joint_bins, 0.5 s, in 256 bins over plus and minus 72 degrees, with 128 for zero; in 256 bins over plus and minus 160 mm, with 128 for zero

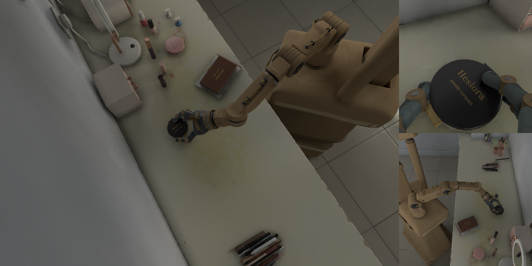R joints -59 62 47 -73 50 151, 460 414 43, 80 20 -56, 31 -95 10, 57, tips 0 -40 123, 10 23 122, -10 39 123. Torso joints 253. Camera 242 667 982, 15 -26 -95, -96 -27 -8

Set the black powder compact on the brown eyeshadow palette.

128 126 127 130 130 124 107 128 123 129 128 134 129 128 133 129 128
